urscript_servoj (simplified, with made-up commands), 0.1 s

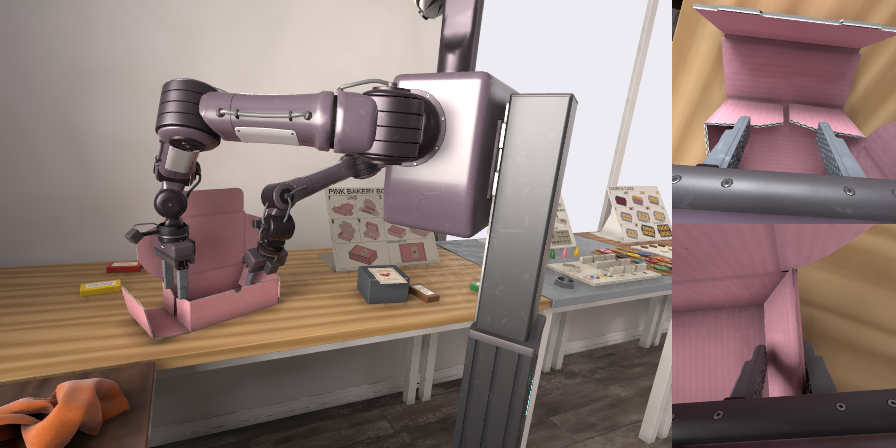R joints 74 1 -103 72 -67 -40 -10, 539 38 837, 48 -9 -87, -20 -98 0, 33. L joints 92 35 -116 70 -67 10 26, 569 265 881, 0 -1 -100, 98 -19 0, 65. Torso joints 772. Base. Camera -202 769 1261, 53 -81 -23, -83 -56 6
right: servoj([1.2875, 0.0155, -1.8056, 1.2489, -1.1613, -0.6985, -0.1788])
right: rq_move(178)
left: servoj([1.6013, 0.6074, -2.0244, 1.2204, -1.1624, 0.1726, 0.4541])
left: rq_move(103)
set_torso([0.772])
set_base([0.000, 0.000, 0.0000])

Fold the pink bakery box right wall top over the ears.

right: servoj([1.2878, 0.0256, -1.8075, 1.2553, -1.1610, -0.6962, -0.1828])
right: rq_move(254)
left: servoj([1.5858, 0.6030, -2.0311, 1.2074, -1.1466, 0.1694, 0.4476])
set_base([0.000, 0.000, -0.0002])
